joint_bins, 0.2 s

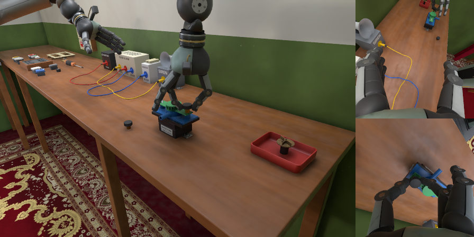R joints 114 30 -115 100 -72 23 16, 525 -150 98, -7 6 -100, -78 62 9, 20, tips 0 -19 144, 23 80 144, 0 18 146, -23 82 144. L joints 19 81 -4 108 -68 37 147, 485 318 191, 24 -77 -59, -93 -37 9, 126, tips 0 76 145, 23 -74 147, 0 -74 147, -23 -74 147. Torso joints 614. Base. Camera 199 -604 335, 49 75 -44, 83 -56 -5

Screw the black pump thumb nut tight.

130 135 128 138 135 122 218 9 128 128 128 128 125 128 128 128 128 128 127 128 130 128 127 128 127 128 129 255 128 128 128 128 128 128 128 128 128 128 128 128 127 128 128 128
